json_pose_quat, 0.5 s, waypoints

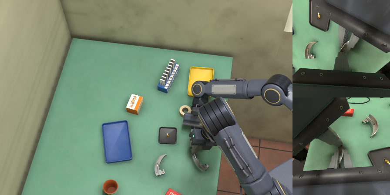R 439 234 19, -62 52 -58, 65 76 -3, 11. L 409 250 35, 8 40 -91, -32 -86 -41, 0. Camera -254 717 1807, 47 -20 -86, -47 -88 -5
{"right": {"position": [0.439, 0.234, 0.019], "rotation": [0.432, -0.316, -0.832, -0.148], "gripper": 0.011}, "left": {"position": [0.409, 0.250, 0.035], "rotation": [0.211, -0.963, 0.165, -0.003], "gripper": 0.000}}

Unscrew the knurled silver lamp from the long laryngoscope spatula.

{"right": {"position": [0.439, 0.234, 0.016], "rotation": [0.428, -0.316, -0.833, -0.148], "gripper": 0.000}, "left": {"position": [0.411, 0.250, 0.031], "rotation": [0.211, -0.963, 0.165, -0.004]}}
